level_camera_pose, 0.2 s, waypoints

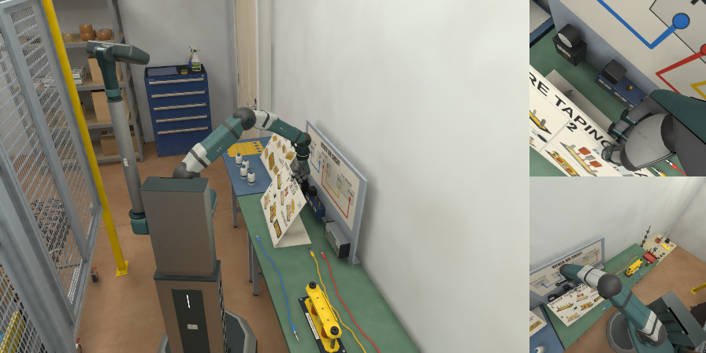R 148 979 1589, -59 80 -10, 79 60 14, 1, tips 15 39 125, 24 55 126, 6 54 126. Base. Camera 1234, 0 52 86, 100 0 0
R537745647441580490579560514001t500500500i500500500m500500500 B500500500

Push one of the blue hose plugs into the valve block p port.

R531745647441580489579560515000t501516494i498491497m499492495
